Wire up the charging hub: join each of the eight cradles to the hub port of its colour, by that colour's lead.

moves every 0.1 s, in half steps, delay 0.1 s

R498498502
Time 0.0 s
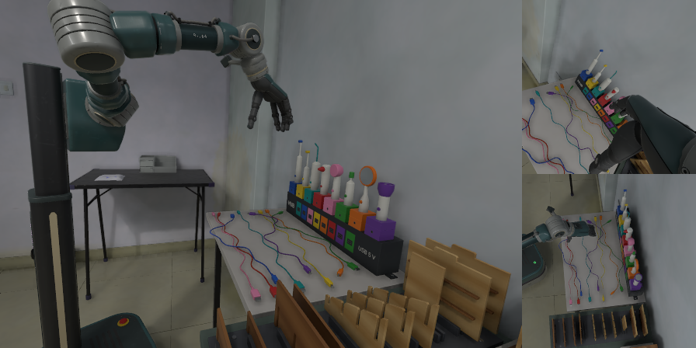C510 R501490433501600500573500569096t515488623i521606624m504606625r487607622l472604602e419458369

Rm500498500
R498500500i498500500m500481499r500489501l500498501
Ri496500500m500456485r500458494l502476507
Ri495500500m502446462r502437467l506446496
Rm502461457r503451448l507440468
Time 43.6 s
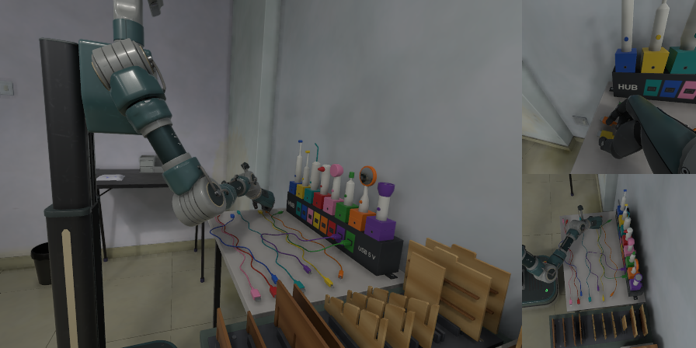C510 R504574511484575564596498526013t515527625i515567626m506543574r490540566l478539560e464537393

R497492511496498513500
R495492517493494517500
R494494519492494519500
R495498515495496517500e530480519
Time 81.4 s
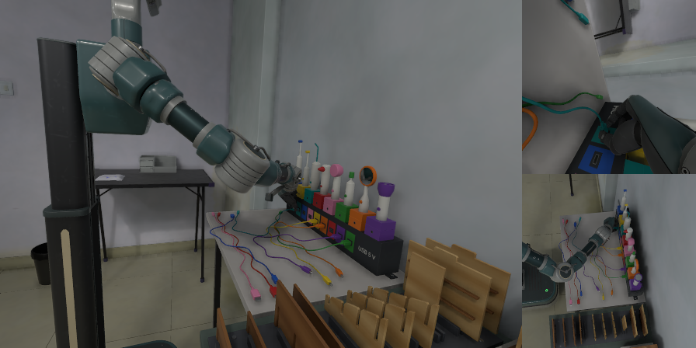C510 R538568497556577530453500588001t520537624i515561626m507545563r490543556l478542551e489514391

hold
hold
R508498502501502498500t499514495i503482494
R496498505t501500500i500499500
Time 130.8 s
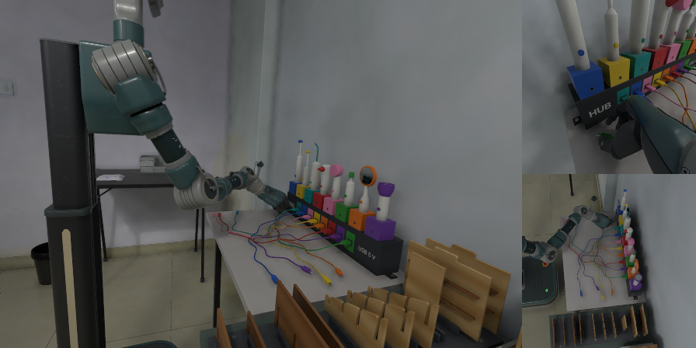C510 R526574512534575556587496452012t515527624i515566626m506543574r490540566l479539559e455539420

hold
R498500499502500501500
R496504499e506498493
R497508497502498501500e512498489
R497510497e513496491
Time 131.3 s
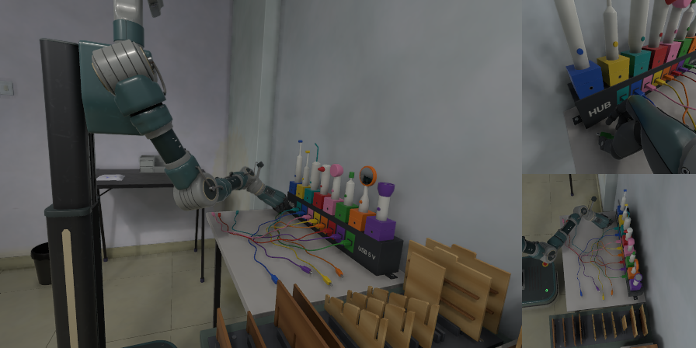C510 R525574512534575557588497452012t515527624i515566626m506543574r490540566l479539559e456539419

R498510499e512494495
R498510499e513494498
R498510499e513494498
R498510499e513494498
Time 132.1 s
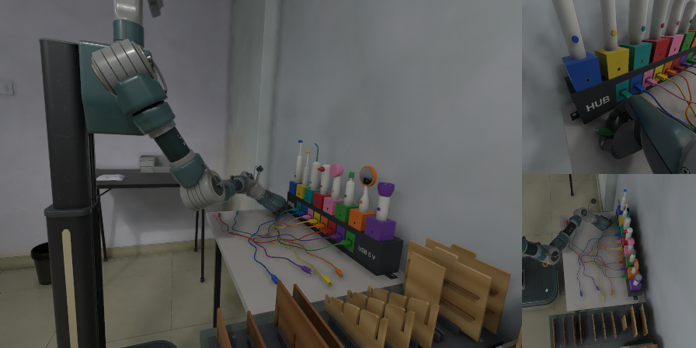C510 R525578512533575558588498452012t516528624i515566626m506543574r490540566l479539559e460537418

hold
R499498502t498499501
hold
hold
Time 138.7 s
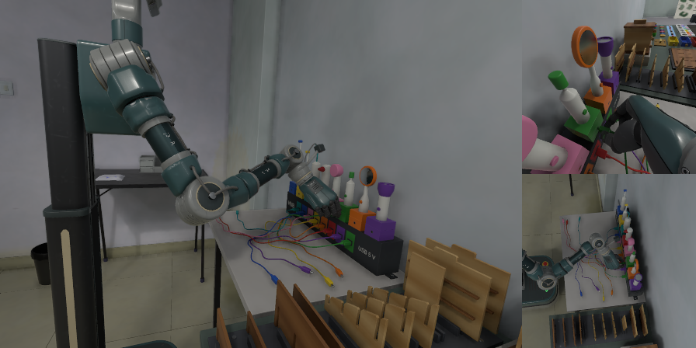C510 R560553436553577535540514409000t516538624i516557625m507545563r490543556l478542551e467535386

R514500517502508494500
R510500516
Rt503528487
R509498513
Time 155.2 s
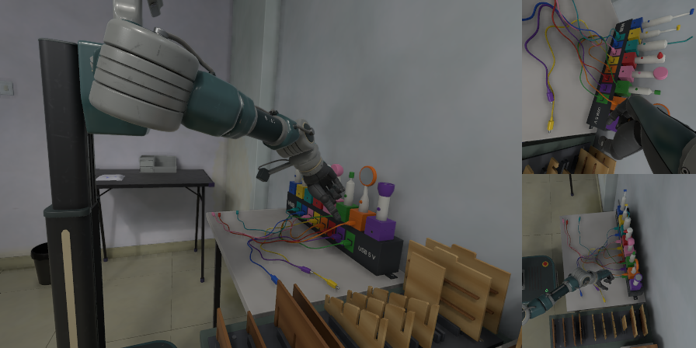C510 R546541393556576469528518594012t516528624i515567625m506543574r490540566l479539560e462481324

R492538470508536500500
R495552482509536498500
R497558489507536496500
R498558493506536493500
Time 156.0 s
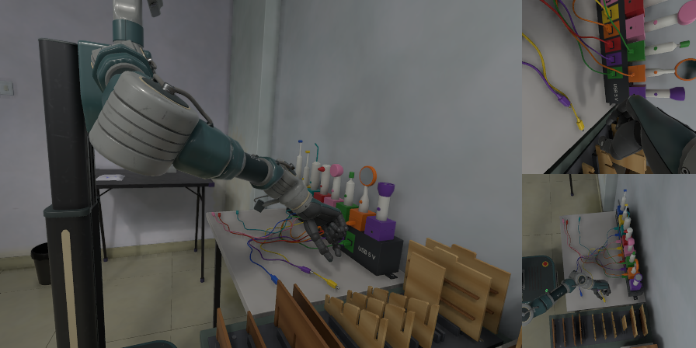C510 R545565387540579453573504568012t516528624i515567625m506543574r490540566l479539560e462498330

R501542502504526493500
R499534502504516495500
R498526501501506498500
R498514501
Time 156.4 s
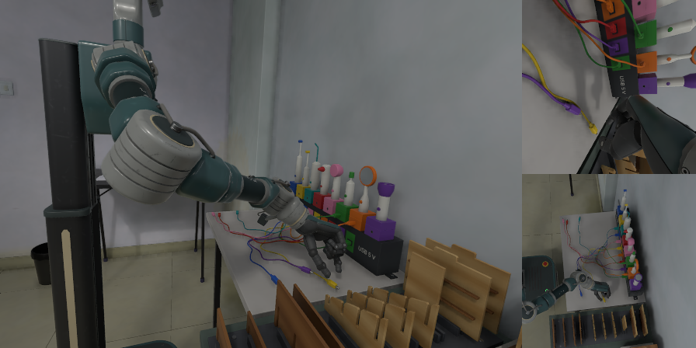C510 R546573387536579450582500558012t516528624i515567625m506543574r490540566l479539560e462505334

hold
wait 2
R499500504
R499504504500504500500
R498508506
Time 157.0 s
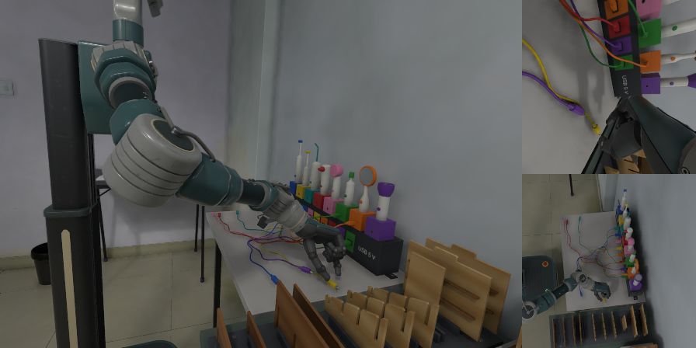C510 R546574387536579450582500558012t516528624i515567625m506543574r490540566l479539560e462507335

R499510504499502498500
R498510501
R498510501
R498510501
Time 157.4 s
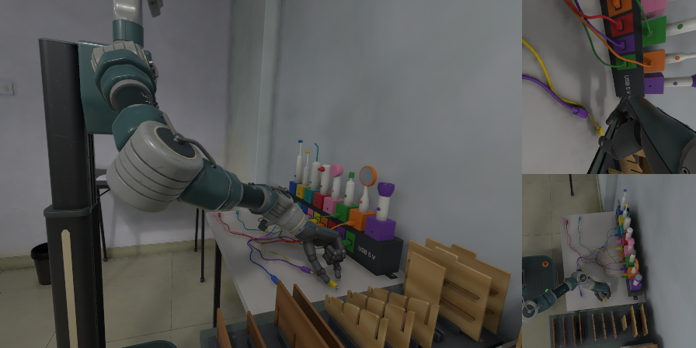C510 R546576387535578448583499556012t516528624i515567625m506543574r490540566l479539560e462509336

R498510501
R498508501
R498506501
R498506501
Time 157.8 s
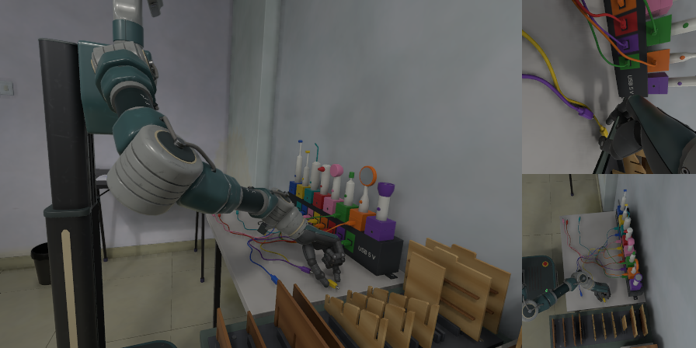C510 R546578388536578449583499556012t515528624i515567625m506543574r490540566l479539560e462510337

R498506499
R498498499t501505499i501495499m500500499r500500499l500500499
Rt501510498i501490498m500500497r500500497l500500497
Rt501511497i501488497
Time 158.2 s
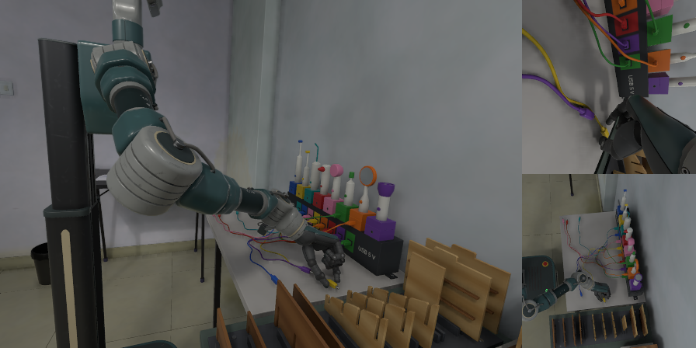C510 R546578388536578449583499556008t515530623i516564625m506543573r490540565l479539559e462510337

Rt501509498i501491498m500500497r500500497l501500497
Rm500500497r500500497
Rm500500497r500500497l501501498
Rt500499501i500501501m500500497r500500497l500500498
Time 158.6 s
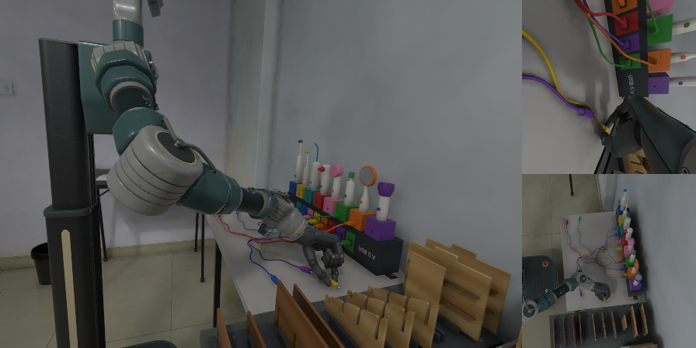C510 R546578387535578449583499556000t516536623i516558624m506543569r490540561l479539556e462510337

R499500504501496502500m500500497l500500498
R499502504t500501500i500499500m500501498r500501498l500501498
Rt500503500r499502499l500501499
Rt500505499i500497499
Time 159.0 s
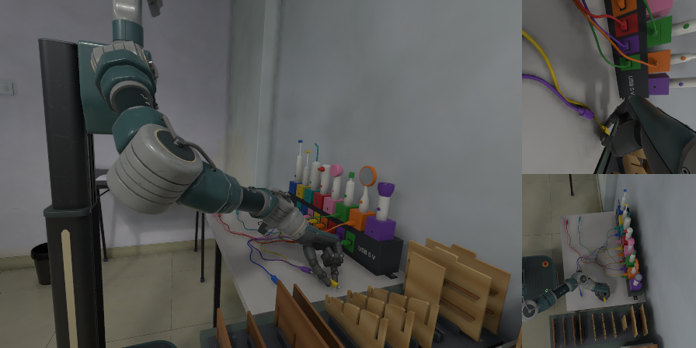C510 R546578388536579450582500558002t515534623i516559624m506544566r490541559l479540553e462509337

Rt500505499
Rt501506498i501495498m500500499r500501499l500501499
Rt501507498i501494498m500500498r500501498
Rt501508498i501493498l500501498
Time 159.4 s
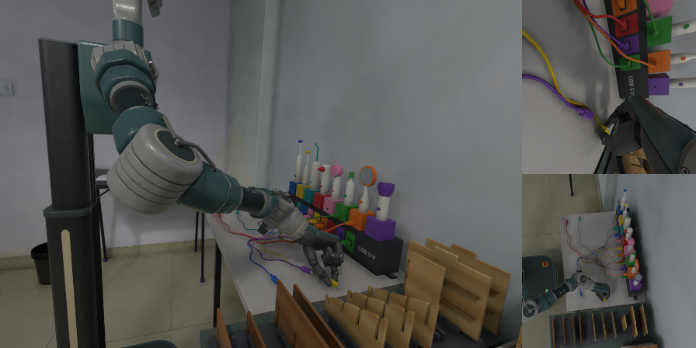C510 R546578388536579450582500558001t515536623i516558624m506545565r490542558l478541553e462509337

Rm500500498
R495494503i501492498
R495476503t501509497
R495450503498494499500t501507498i501493498r500501499
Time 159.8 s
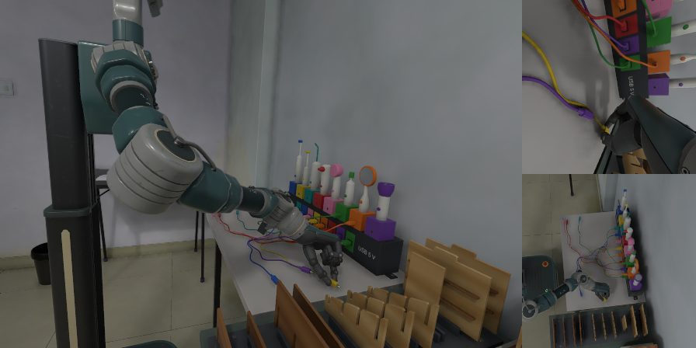C510 R546578388535579450582500558000t515536624i516558625m506545563r490543556l478542551e462509337

R494428505498486501500t501503499i501496499
R490412512498478501500t500502499i500497499m500500501r500500501l501499501
R487400521496474501500m500500502r500499502l501499502
R481400534495472503500m500500503r500499502
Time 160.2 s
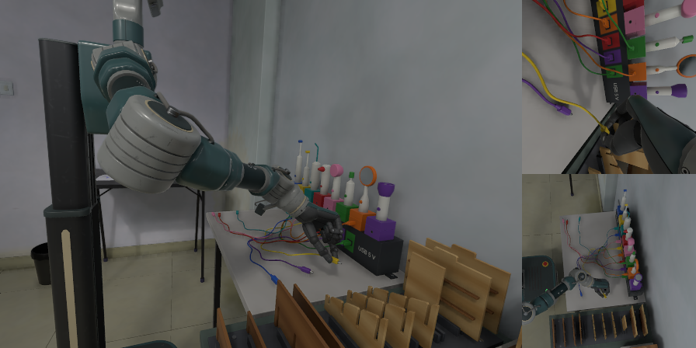C510 R545559391542578453572502569001t515535623i516558625m507544564r490543557l478541552e462497330

R478408552495470503500t501504499r500499502l500500502
R473424569496470501500t501505499i501495499r500500501l500500501
R470444587496470501500t501504499i501496499
R466466598495470503500i500497499
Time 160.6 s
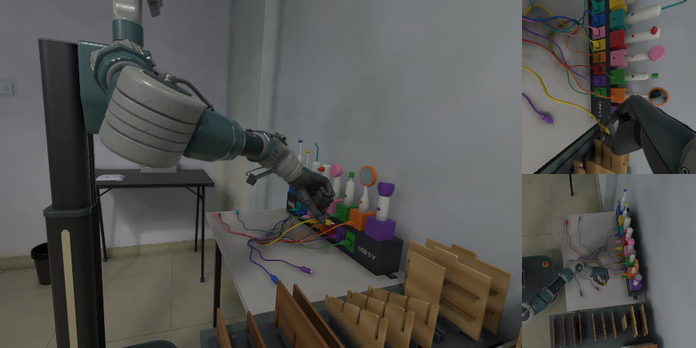C510 R539542405551577461555506583001t515536624i516559625m507544566r490542559l478541553e466493330

R467484603495470503500i500497499e534530540
R466496605496470501500e536532546
R468498605496470501500
R470498606497470503500
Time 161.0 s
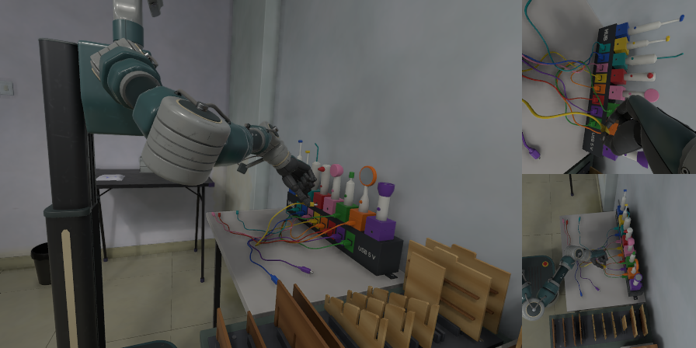C510 R534540425557576469537509592001t516536623i516559625m507545566r490542559l478541553e472499338

R474498607497470503500
R476500608496470501500
R478498606496470501500
R478498606496470501500
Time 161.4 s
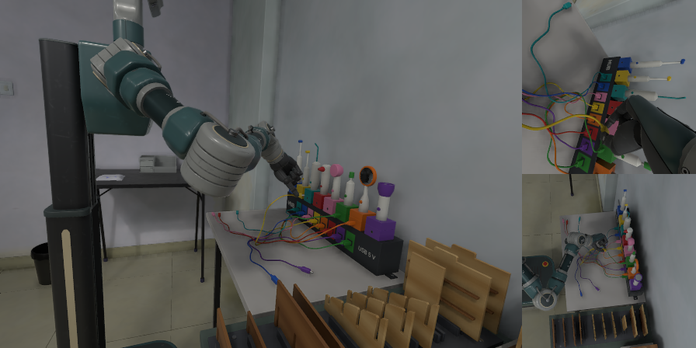C510 R529540451562576481513514598001t516536623i516559625m507545566r490542559l478541553e482508357

R482498607496470501500
R487500607498470501500
R489504607498470501500t500504499i501495499
R494512605496470501500t500505499i501494498
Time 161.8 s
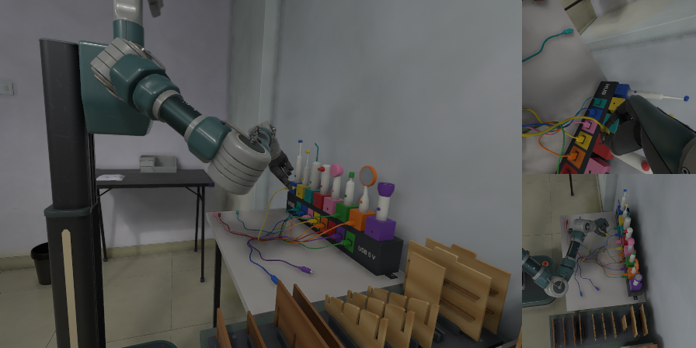C510 R526540472564576492493516598001t516536623i516559625m507545566r490542559l478541553e488510370

R502520603496470501500t500506499i501493498m500500499r500500499l500500499
R512532591497472503500t501508498i501492498m500500498r500501498l500501498
R521542569498476501500t501509497i501492497
R525542543498482499500t501510497i501491497m500500498r500501498
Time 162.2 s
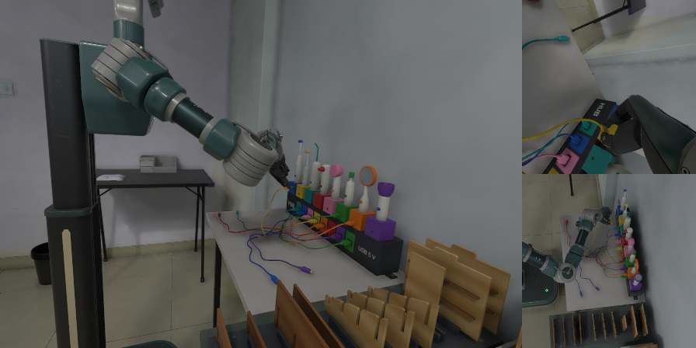C510 R529547495564577504470520593000t515536624i516558625m507545564r490543557l478542552e492510392

R518532522t502511497i502490497
R510520507
R501510502t501507498i501493498
Rt501503499i500496499m500500501r500499500
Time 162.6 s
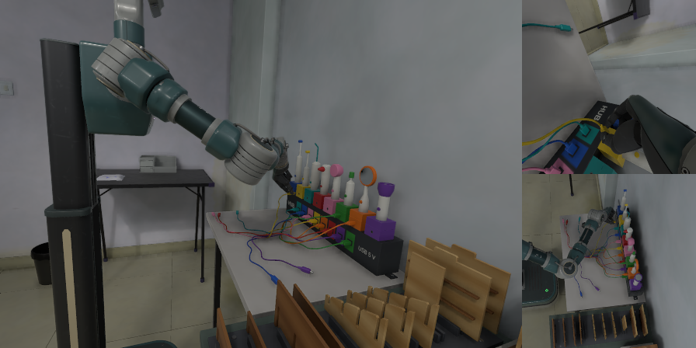C510 R532552498563577506467521592000t515536624i516558625m507545563r490543556l478542551e492510395

Rm500500502r500499501l501499501
Rt501504499r500499502l501499502
Rm500500502
R501498502499502504500t501507498i501493498
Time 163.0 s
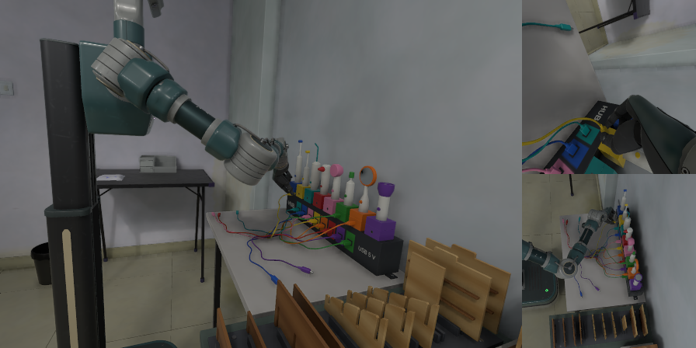C510 R532552498564577506467520592001t515536624i516558625m507544565r490542558l479541553e492510395

R509496505495506511500t501508498m500500499r500500499l500500499
R514496508494508513500t501509497i501492497
R512498508m500500498r499501498l500501499
R509498505499502502500l500501499
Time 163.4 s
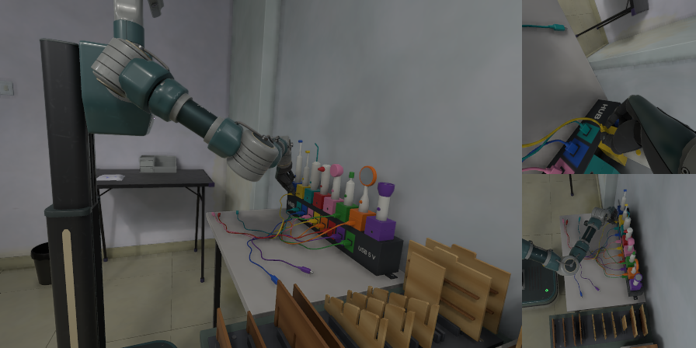C510 R534552499558581501469521593000t515536624i516558625m507545564r490542557l478541552e493508399

R507498504t501508498
R505498504
R503500503
Rt500510497i501490497
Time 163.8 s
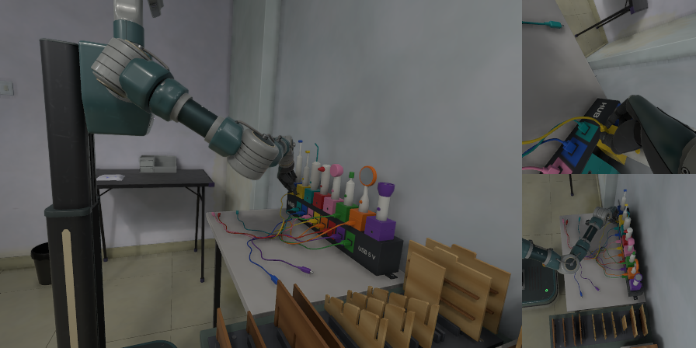C510 R536552499558582501469521593000t516536624i516558625m507544564r489543556l478542551e493508400

Rt500512496i502489496m500501499
Rt500514495i502487495
R502500501501500496500t501520492i504480492
R504500501502498492500t502528487i505473487
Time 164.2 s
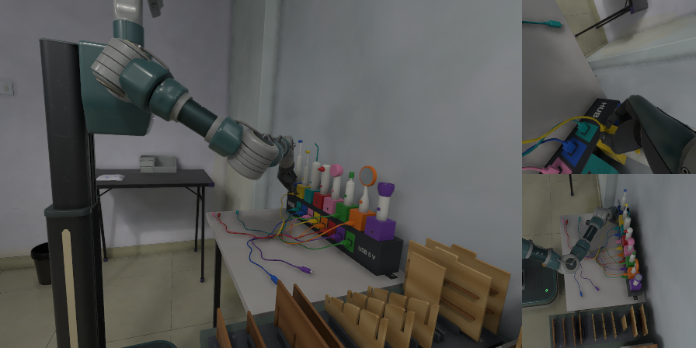C510 R536552500558581501469520593000t517537624i518557625m507545563r489543556l478542551e493508400

R506500502503498490500
R506500502503496489500i500473486
R510500501503496489500t503527488
R513500500505496489500
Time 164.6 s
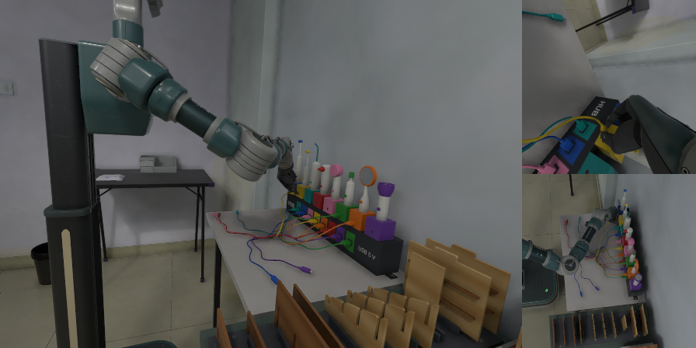C510 R536552500564577505468520593000t516538624i517557625m507545563r489543556l478542551e493509398

R515500500505494489500
R517500499504494487500
R517500499504494487500
R518496497506494487500
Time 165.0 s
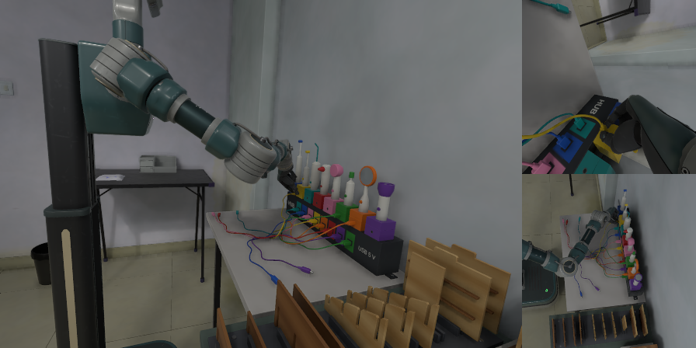C510 R538552500569572510465520592000t518537624i517557625m507545563r489543556l478542551e492510396

R520496498505494489500
hold
hold
R521496500503502489500
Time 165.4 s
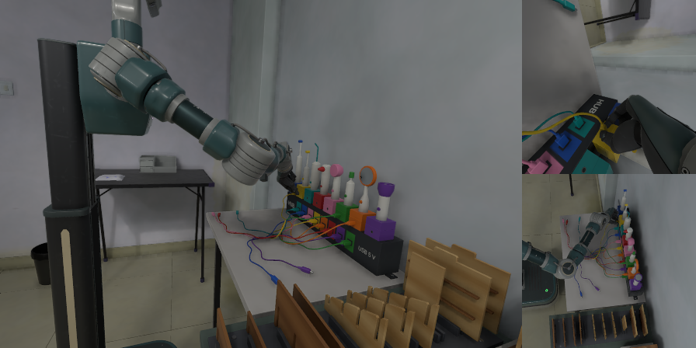C510 R538552500571569514463519591000t518538624i517558625m507545563r489543556l478542551e492511394

R521498500506500481500
R521498500506500479500e495508488
R523496501506502481500e495508490
R523496501505502485500e495504494
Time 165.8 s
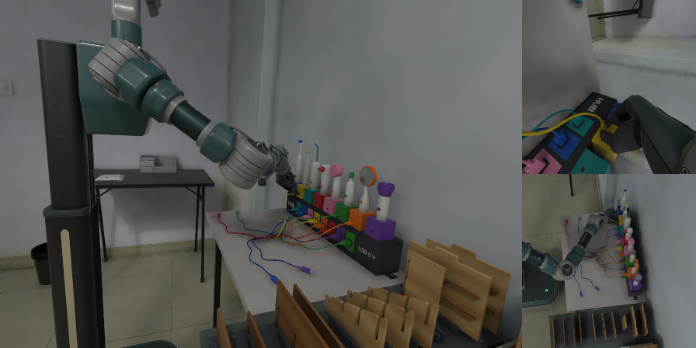C510 R538552500578561517465520592000t519538624i517558625m507545563r489543556l478542551e490513392

Re499500498
hold
hold
R510496501t500520492i503478491
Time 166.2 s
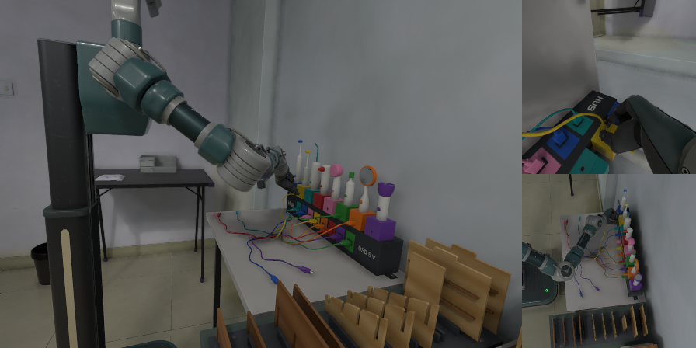C510 R538552500579559517465519592000t519538624i517558625m507545563r489543556l478542551e489514392

R499496502t500507498i501492498
R499494504t500499500i501500500
Ri501501500
R499496502t500499500i501502500
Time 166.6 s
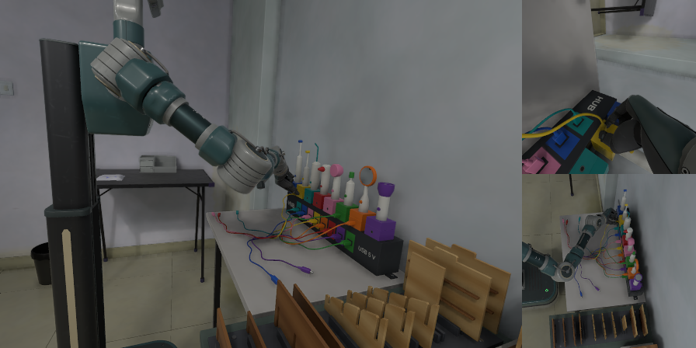C510 R538552500580558517466520592001t519536624i517560626m507545563r489543556l478542551e489515391

Rt499498500i500502500
Rt499494500i500505500m500499502r500499501l500499501
R494498500t497491500i499507500m500499505r500498504l500500503
R485488495t497493500i499505500m500500506r500499504l500499504
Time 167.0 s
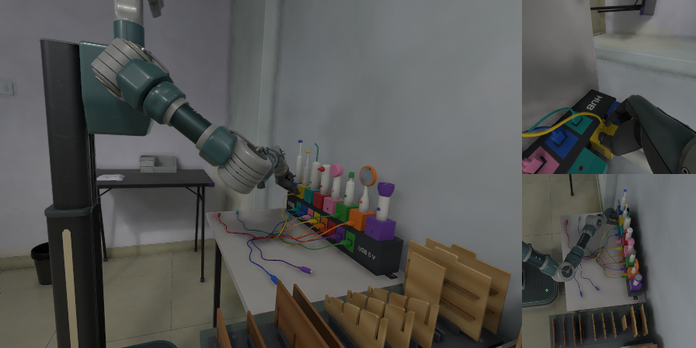C510 R538551500580557517466520592009t518530624i517565626m507544565r490542558l478541553e489515391

R473476486501504502500i498502500m499500506r500499503
R463466470503510503500m499500505r501498504l501498504
R458460452503516503500t499499500m500500502
R463464430505522506500m500500502r500499503l501499503
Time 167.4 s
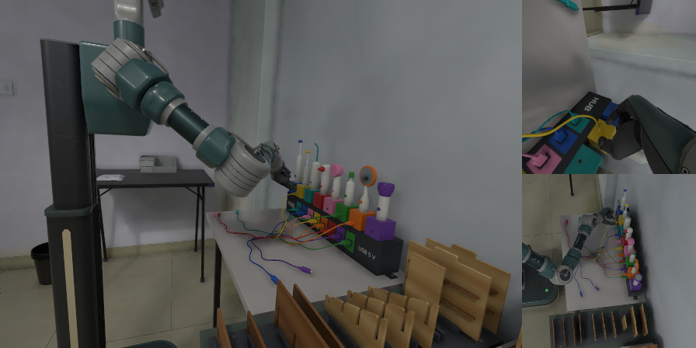C510 R532546495580558514471518594014t516527624i515567626m506544571r490540563l478540557e488516387

R472472414504524507500m500499503
R483482403505524506500r500501502
R495492400505524506500l500500501
R501498400507526506500
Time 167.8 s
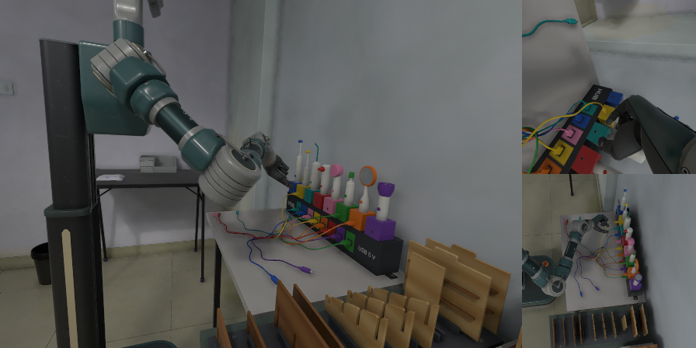C510 R527541472578562501489512599014t515526624i515567626m506543574r490540565l479539559e481517368

R503500401507526506500
R503500401504524507500
R503500399504524507500
R503502399505526506500
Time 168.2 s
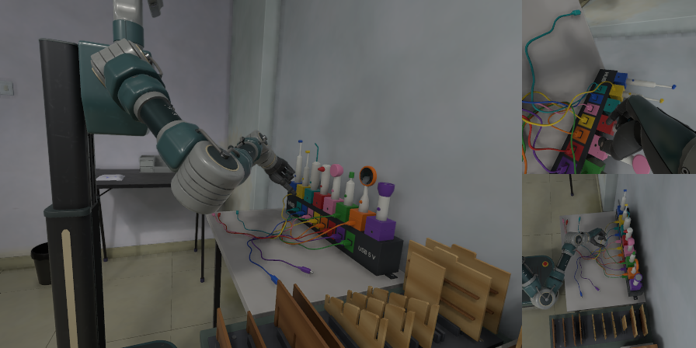C510 R528541452575566491504508600014t515526624i515567626m506543574r490540566l478539560e476515355

R503502399505526506500
R505500399505524506500
R505500399505524506500
R505508399505524506500
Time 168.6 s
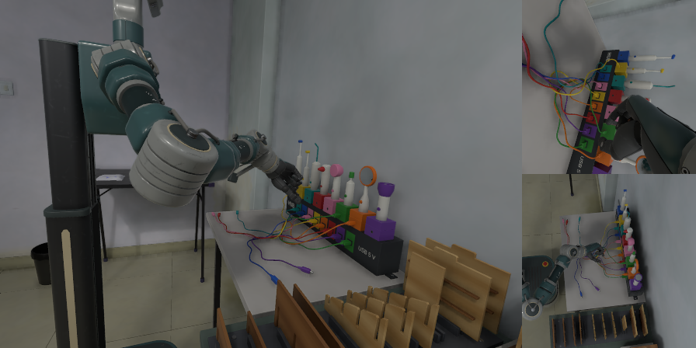C510 R529542427568570480525504597014t515526624i515567626m506543574r490540566l478539560e465504335

R504518403505524506500
R506540412505526506500
R506560425504526507500
R506580445506524508500
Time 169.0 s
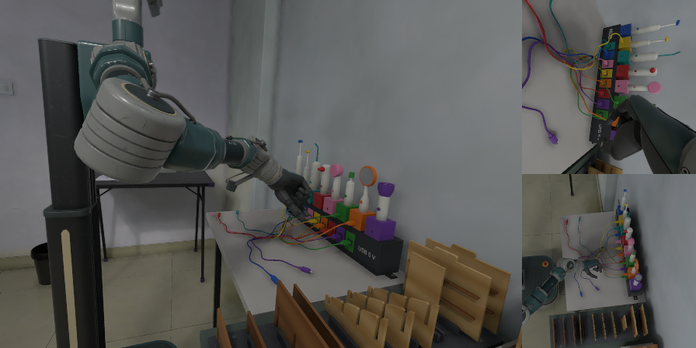C510 R531550407560575471542502591014t515526624i515567626m506543574r490540566l478539560e457496326

R507590464505524506500
R506586481505520504500e488546517
R504572493503516503500e492542519
R501552498501510502500
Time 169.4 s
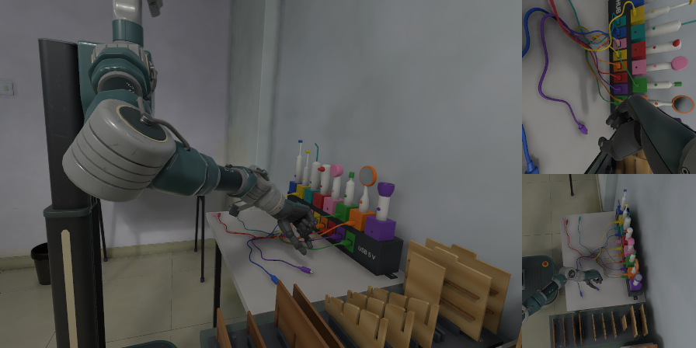C510 R533569401552578466555500583014t515526624i515567626m506543574r490540566l478539560e455505329

R498532501
R498514501
hold
hold
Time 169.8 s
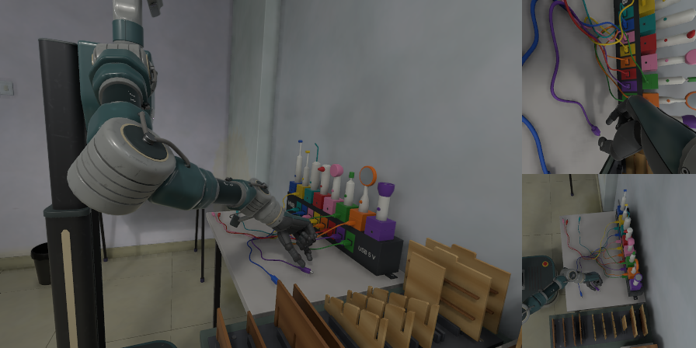C510 R533573401551579465557500582014t515526624i515567626m506543574r490540566l479539560e454508331

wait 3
R499498502
hold
hold
R498498501
hold
hold
R496502501500496500500
R496508499500492500500
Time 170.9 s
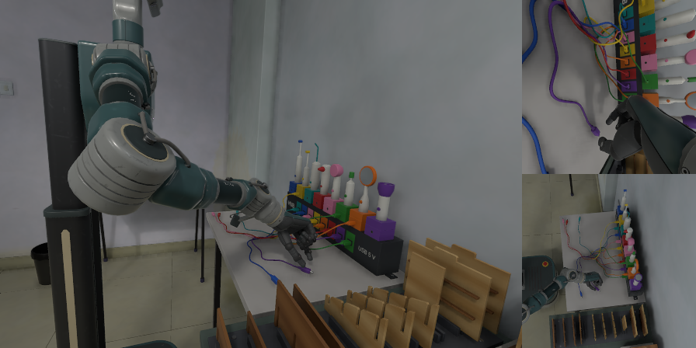C510 R533573401551579465556500583014t515526624i515567626m506543574r490540566l478539560e454508331

R494510498501490498500
R496510499
R498512499
R498512501
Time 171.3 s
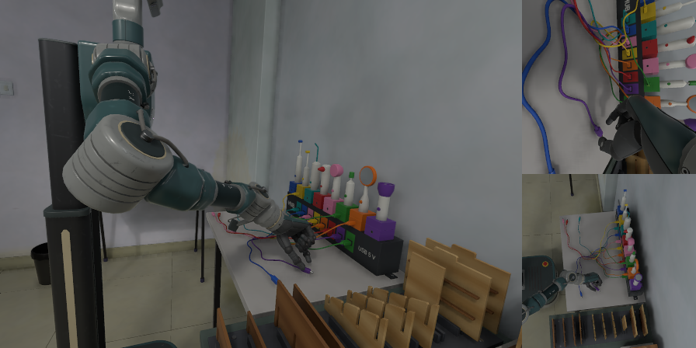C510 R532575401553578468552499585014t515526624i515567626m506543574r490540566l479539560e453508330

R498510501
R498508501
R498508501
R498506501
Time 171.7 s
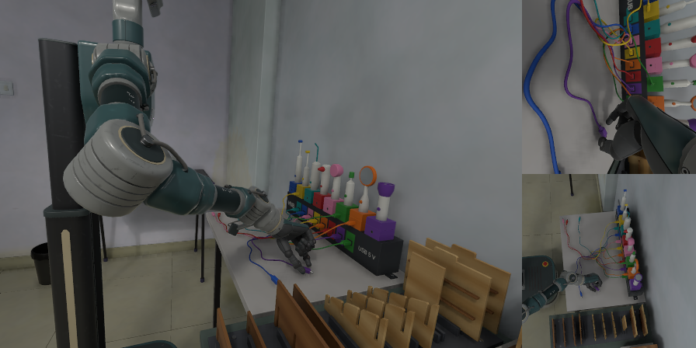C510 R532578401553578468552499585014t515526624i515567626m506543574r490540566l478539560e453509331

R498506501
R498508501
R498498501
hold
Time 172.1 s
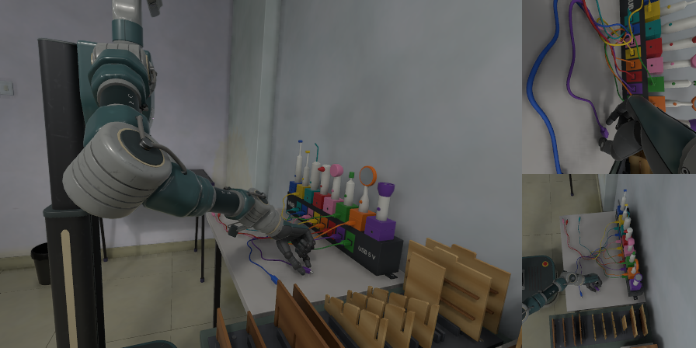C510 R532578401554578468552499585014t514526624i515567626m506543574r490540566l478539560e453509331

Ri501501500
hold
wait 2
R496502499498500501500t500504501i500495500
R494504498t500504500
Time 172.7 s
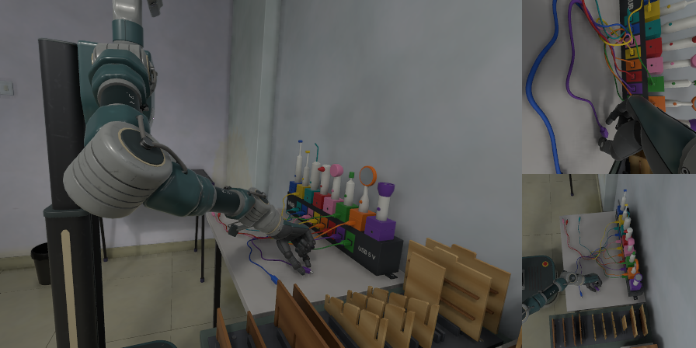C510 R532578401553578468552499585014t515526624i515567626m506543574r490540566l478539560e453509331

R494504498t500505500i500494500
Rt500505500i501492500
Ri501491499
Rt500504500i502490499
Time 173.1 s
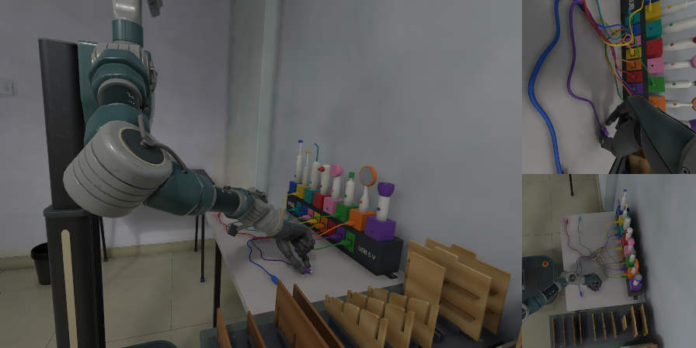C510 R532578401553578468552500585006t515532625i515564627m506543574r490540566l479539560e453509331

Rt500505500i501490499
Rt500505500
Rt500501500
R497502497t501505498i502491497m500500499r500500499l500500499
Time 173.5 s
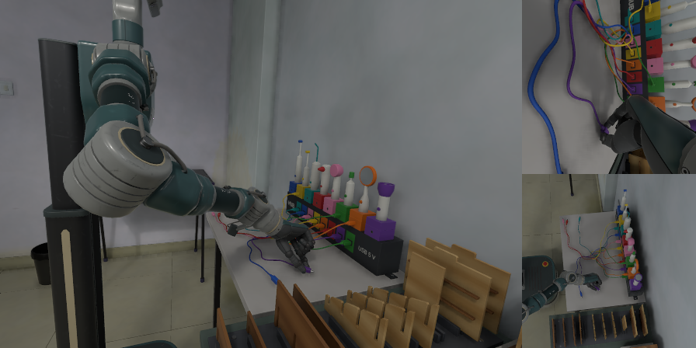C510 R532578401553578468552500585001t515535625i515559627m506543574r490540566l479539560e453509331

R498488499t501510496i502487495m500500497r500500497l501500497
R502470501499498502500t501513495i502486494
R508450502496490505500t501512496i502489496m500500497r500500497l501501497
R507442504491482510500t500507498i501493498m500500497r500500497
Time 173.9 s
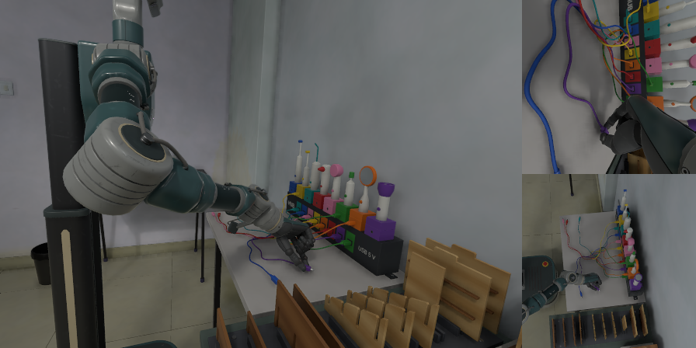C510 R532574401553579468551501586000t515535624i516556626m506543572r490540563l479539557e455504329

R509434505488476513500t501506498m500500497l500500498
R511430503487472515500i501493498m500500497r500501498l500500498
R514428502487470515500t501507498i501492497m500500497
R513428504488470513500t501509498i502491497r499501498l500501498
